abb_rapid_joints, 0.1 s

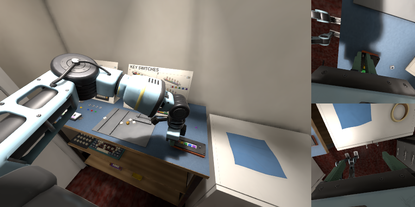R joints -3 114 41 115 -68 89 -141, 415 -378 200, 0 0 -100, 0 -100 0, 110. L joints 132 14 -117 95 105 -67 164, 490 43 35, 0 0 -100, 100 1 0, 12. Torso joints 410. Base. Camera 195 27 470, 76 25 -60, 32 -95 0
T_ROB_R: MoveAbsJ [-3.5,113.8,40.9,115.1,-67.8,89.0,-141.1], vmax, fine, tool0;
T_ROB_R: g_MoveTo 110.0;
T_ROB_L: MoveAbsJ [131.9,14.3,-116.8,94.7,104.6,-66.8,164.5], vmax, fine, tool0;
T_ROB_L: g_MoveTo 12.4;
Set_torso [409.8];
Set_base [0.0,0.0,0.0];

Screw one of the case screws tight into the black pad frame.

T_ROB_L: g_MoveTo 0.4;
Set_base [-0.2,0.1,0.0];
